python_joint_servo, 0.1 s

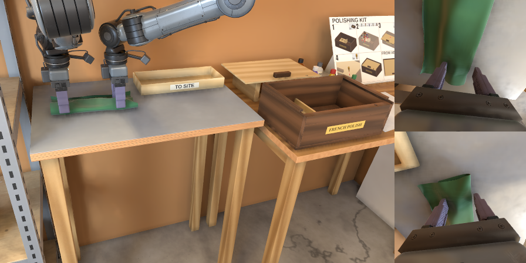R joints -4 0 -42 76 9 -73 -41, 298 -5 888, 1 0 -100, -96 26 -1, 62. L joints -10 -5 -13 82 22 -71 67, 343 153 889, 1 0 -100, -97 26 -1, 62. Torso joints 726. Base. Camera -614 392 1354, 67 -54 -51, -59 -80 6
right.servo_j([-0.063, 0.001, -0.738, 1.328, 0.160, -1.274, -0.721])
right.gripper.move(0.062)
left.servo_j([-0.173, -0.080, -0.235, 1.432, 0.381, -1.246, 1.161])
left.gripper.move(0.062)
torso.move(0.726)
base.move(0.000, 0.000, 0.000)

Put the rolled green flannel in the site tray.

right.servo_j([-0.062, -0.007, -0.734, 1.293, 0.154, -1.250, -0.719])
left.servo_j([-0.170, -0.089, -0.221, 1.391, 0.371, -1.220, 1.161])
